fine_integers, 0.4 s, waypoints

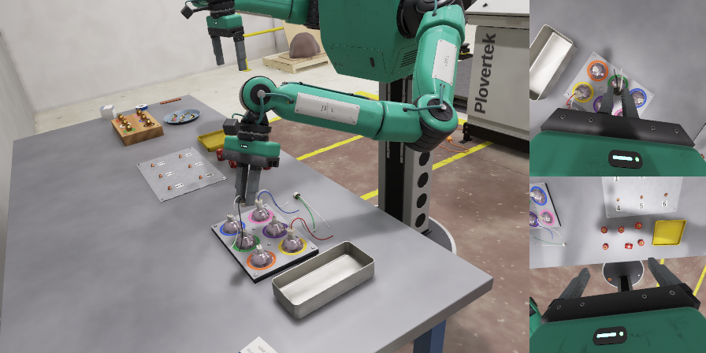R 577 -28 309, 0 0 -100, 0 -100 0, 110. L 776 314 118, 39 14 -91, 34 -94 0, 16. Camera 1097 952 537, -45 -76 -47, -82 56 -13
57703,-2786,30857,31400,0,-31,11000,77594,31424,11762,-29512,-5196,-6457,1596

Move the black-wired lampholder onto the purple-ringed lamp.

57712,-2788,30852,31400,3,-36,11000,76233,31393,11988,-27862,-9332,-6198,0
